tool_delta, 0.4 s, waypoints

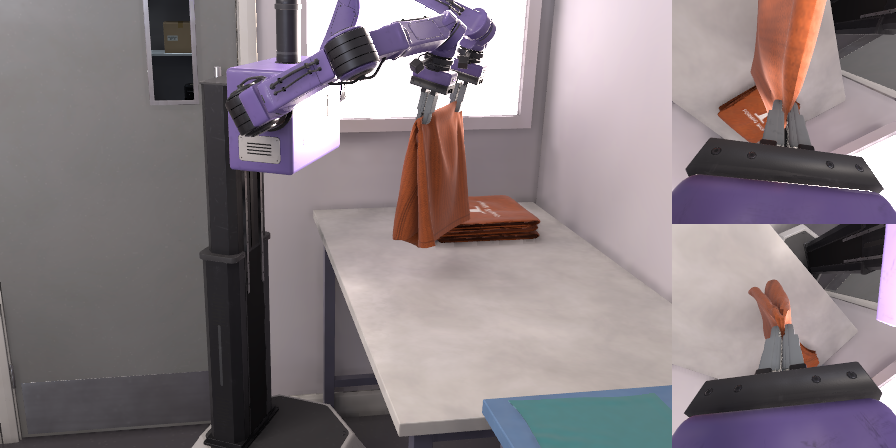R 213 331 1816, -19 98 10, -85 -22 48, 6. L 317 332 1996, -19 98 11, -85 -22 48, 8. Base. Camera 744, 0 31 95, 100 -1 0

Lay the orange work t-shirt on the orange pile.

R500501500500500500499 L500501500500500500499 B500500640
